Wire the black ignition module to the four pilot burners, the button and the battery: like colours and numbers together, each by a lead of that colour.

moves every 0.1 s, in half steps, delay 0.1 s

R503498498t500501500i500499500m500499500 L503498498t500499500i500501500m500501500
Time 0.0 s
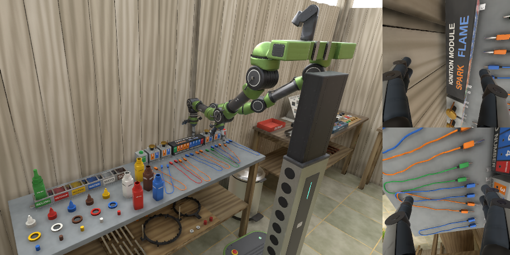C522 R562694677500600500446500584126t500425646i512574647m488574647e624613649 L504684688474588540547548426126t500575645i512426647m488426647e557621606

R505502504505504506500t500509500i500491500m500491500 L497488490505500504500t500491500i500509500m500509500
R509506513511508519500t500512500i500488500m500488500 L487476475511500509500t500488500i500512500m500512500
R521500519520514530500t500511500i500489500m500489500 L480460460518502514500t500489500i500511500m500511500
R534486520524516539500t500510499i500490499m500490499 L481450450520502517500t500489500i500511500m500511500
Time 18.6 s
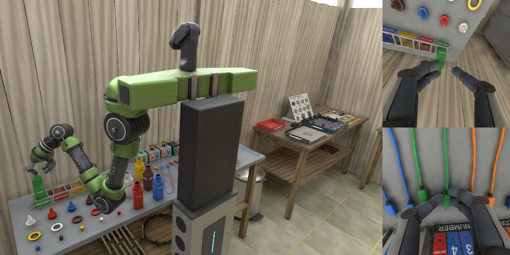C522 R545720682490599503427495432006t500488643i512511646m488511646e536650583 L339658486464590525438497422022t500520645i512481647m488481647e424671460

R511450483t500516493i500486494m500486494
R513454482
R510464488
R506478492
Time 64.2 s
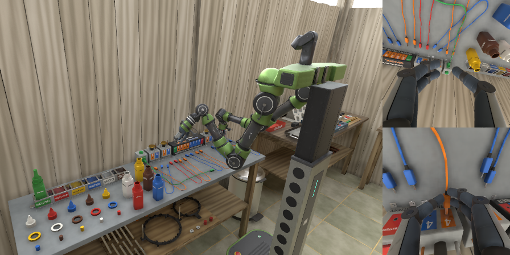C522 R572714722485599495431486429005t500489643i512510646m488512646e636651658 L490658584463590525438497421022t500520645i512481647m488481647e575671559

hold
R494500510
R487498518
R479498527
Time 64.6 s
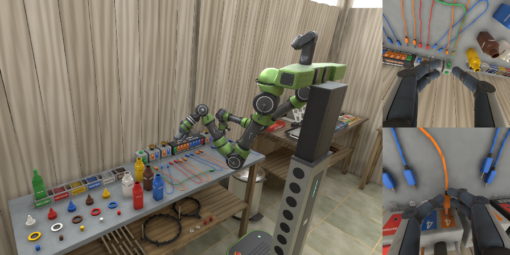C522 R572714722486599495431486429005t500489643i512510646m488513646e635650659 L490658584463590525438497421022t500520645i512481647m488481647e575670559

R477498530
R477500530
R472500536
hold
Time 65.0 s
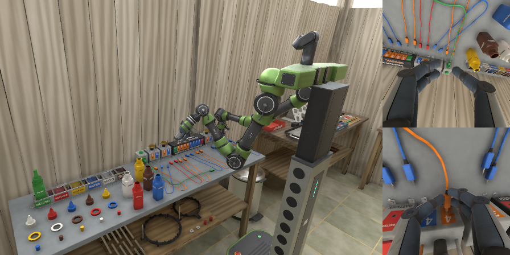C522 R571714724487599494431486429005t500490643i512511646m488513647e631645662 L490657583463590525438497421022t500520645i512481647m488481647e575670559

hold
R495502506
R503502497
R504502495
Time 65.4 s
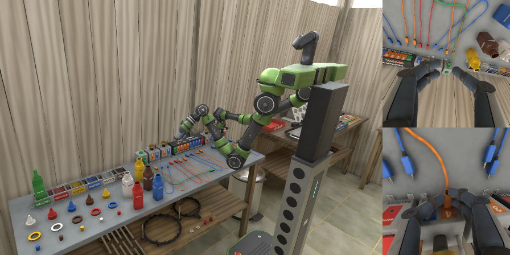C522 R569714726486599494431486429005t500490643i512511646m488513647e631645663 L490658584463590525438497421022t500520645i512481647m488481647e575670559

hold
hold
hold
Rt500522489
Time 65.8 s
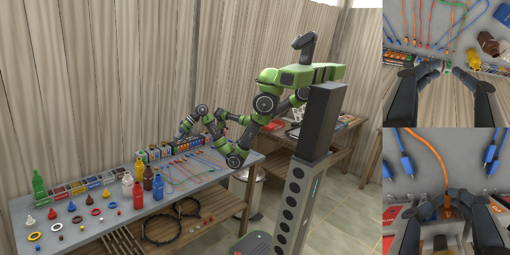C522 R569714726486599495431486429005t500490643i512511646m488513647e632647662 L489658584463590525438497421022t500520645i512481647m488481647e575671559

Rt500515493i500487494m500484493
Rt500501500i500499499m500496498
Rt500492502i500507501m500505500
Rt500490502i500508501m500506500
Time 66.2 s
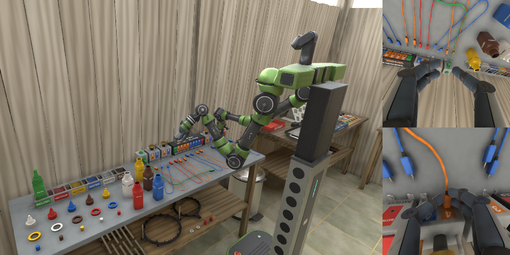C522 R569714726485599495430486429009t500487644i512513646m488515647e632647662 L489658584463590525438497421022t500520645i512481647m488481647e575671559

Rt500490502i500508501m500506500
Rt500495501i500504501m500503500
Rt500499500i500501500
R504496498t500501500
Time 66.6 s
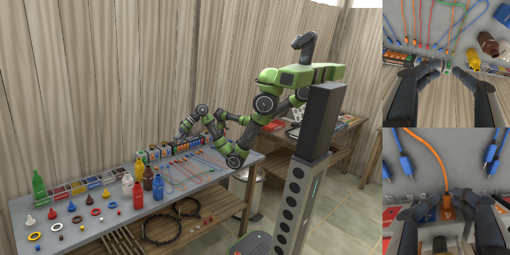C522 R569714726485599495431486429024t500479645i512520647m488520647e632647661 L489658584464590525438497421022t500520645i512481647m488481647e575671559

R508486497
R511472496m500499500
R515458492
R518452489
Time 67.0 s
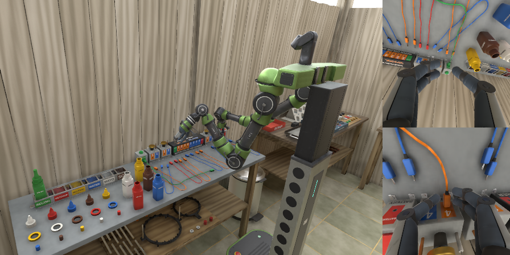C522 R570710725485599495430486429022t500480645i512519647m488519647e634648660 L489658584464590525438497421022t500520645i512481647m488481647e575671559

R517458486
R513468488
R508480491
hold
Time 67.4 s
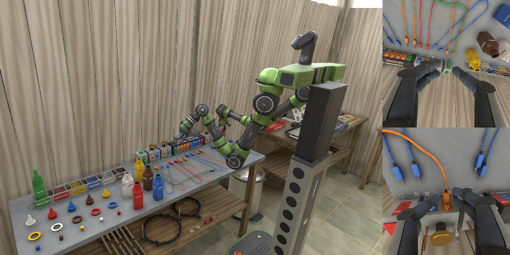C522 R572704723485599495430486429022t500480645i512519647m488519647e636651658 L490658584463590525438497421022t500520645i512481647m488481647e575671559

hold
hold
B500501500
B500508500
B500520500
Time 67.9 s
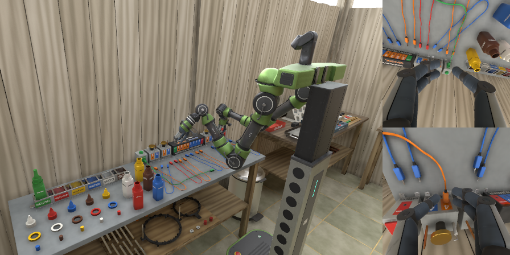C522 R572704723485599495431486429022t500480645i512519647m488519647e635651658 L489658584463590525438497421022t500520645i512481647m488481647e574671558

R500498497 B501535500
B501546501
B501552501
B501552501
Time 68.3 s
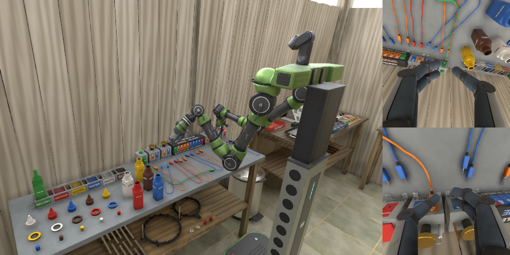C522 R561704713485599495431486429022t500480645i512519647m488519647e621651646 L478658574463590524439496421022t500520645i512481647m488481647e561671547

B501548501
B501539501
B501526501
B501511500
